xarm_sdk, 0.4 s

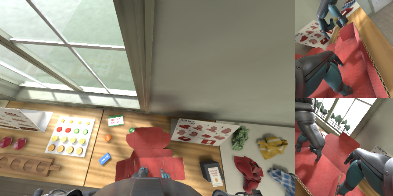R -55 -118 89, 31 9 -95, 91 26 32, 53, tips 13 -1 124, 15 90 125, 6 44 74, -10 40 66. L -45 46 17, 15 6 -99, -36 93 0, 50, tips 14 -3 124, 14 -92 125, 6 -43 73, -10 -40 65. Base. Head 0 69. Camera 216 0 963, 36 0 -93, 0 -100 0
right.set_servo_cartesian([-55.4, -117.7, 89.5, 161.4, -0.2, 106.3])
right.set_gripper_position(467)
right.move_thumb(13.3, -0.8, 123.9)
right.move_index(15.0, 90.4, 125.0)
right.move_middle(6.2, 43.5, 73.9)
right.move_ring(-10.0, 39.9, 66.3)
left.set_servo_cartesian([-44.8, 45.9, 16.6, -180.0, 9.5, -159.0])
left.set_gripper_position(439)
left.move_thumb(14.4, -2.9, 124.0)
left.move_index(13.9, -91.5, 125.3)
left.move_middle(6.2, -43.4, 73.5)
left.move_ring(-9.8, -40.2, 64.8)
base.move(0.0, 0.0, 0.0)
head.move(0.0, 68.7)

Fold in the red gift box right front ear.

right.set_servo_cartesian([-44.7, -118.8, 111.4, 165.5, -0.9, 106.5])
right.set_gripper_position(427)
right.move_thumb(16.9, 4.4, 124.4)
right.move_index(15.0, 90.6, 125.0)
right.move_middle(6.2, 43.5, 74.4)
right.move_ring(-10.0, 39.8, 66.1)
left.set_servo_cartesian([-41.3, 51.8, 7.7, -180.7, 10.0, -159.0])
left.set_gripper_position(441)
left.move_thumb(15.4, -2.4, 124.2)
left.move_index(14.9, -90.4, 125.4)
left.move_middle(6.2, -43.4, 73.1)
left.move_ring(-9.9, -40.0, 64.2)
base.move(0.1, 0.0, 0.0)
head.move(0.0, 68.6)
